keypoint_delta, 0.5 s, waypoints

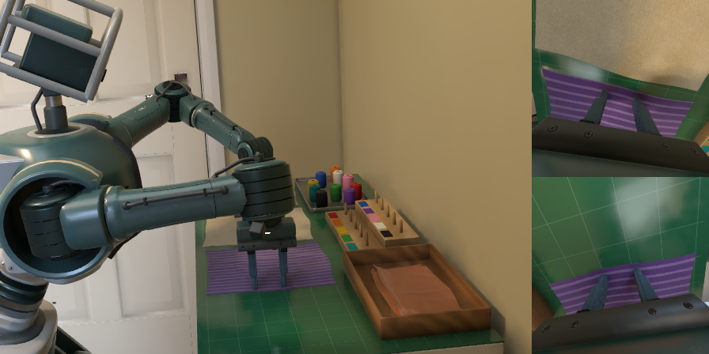R -28 569 1379, 0 100 0, -100 0 -7, 44. L -43 569 1591, 0 100 0, 100 0 8, 44. Base. Camera 582, -1 25 97, 100 6 0

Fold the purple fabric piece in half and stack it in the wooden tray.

R500502500492500499508500500 L501503500491500500505499501 B500500500
